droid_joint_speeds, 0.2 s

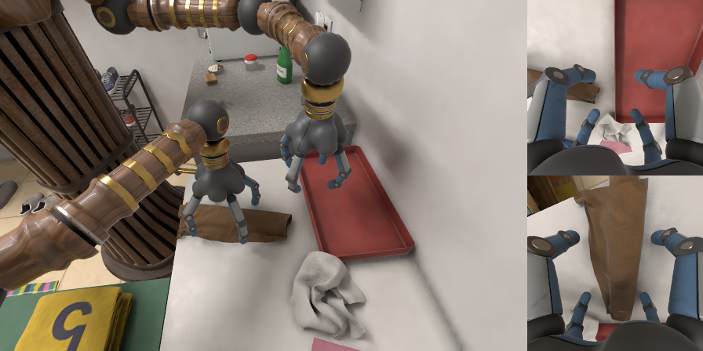R joints 40 80 -94 117 76 -98 23, 586 -139 862, 2 -14 -99, 59 80 -10, 165, tips 0 -92 179, 92 1 179, 0 93 179, -92 0 179. L joints 15 89 -86 74 87 -94 -52, 781 -8 959, 0 0 -100, 34 94 0, 100, tips 0 60 179, 59 0 179, 0 -59 179, -60 0 179. Torso joints 252. Base. Camera 834 -444 1419, -26 62 -74, 94 33 -5

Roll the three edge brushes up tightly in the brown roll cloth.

[0.01, 0.08, 0.02, 0.02, 0.08, 0.01, 0.01, 0.16, 0.000, 0.000, 0.000, 0.000, 0.000, 0.000, 0.000, 0.000, 0.000, 0.000, 0.000, 0.000, 0.00, 0.00, 0.00, 0.00, 0.00, 0.00, 0.00, 0.49, 0.000, 0.000, 0.000, 0.000, 0.000, 0.000, 0.000, 0.000, 0.000, 0.000, 0.000, 0.000, 0.002, 0.000, 0.000, 0.00]
